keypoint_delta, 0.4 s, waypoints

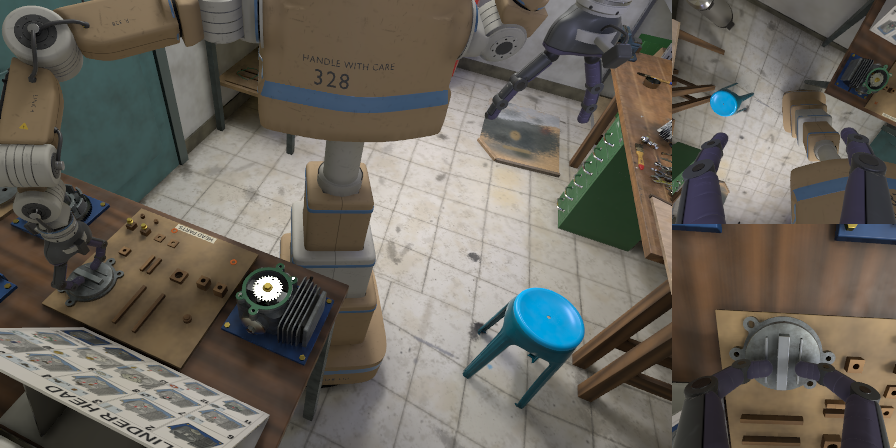R -450 767 493, 0 100 1, 36 0 93, 22, tips 0 -20 130, 0 19 131. L 340 305 527, 0 100 0, -100 0 -9, 126, tips 0 75 146, 0 -74 147. Base. Camera 790, 8 74 67, 99 -10 0

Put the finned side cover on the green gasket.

R500501501502499505497499492t500505500i500495500 L500500500500500501500500501 B500500500
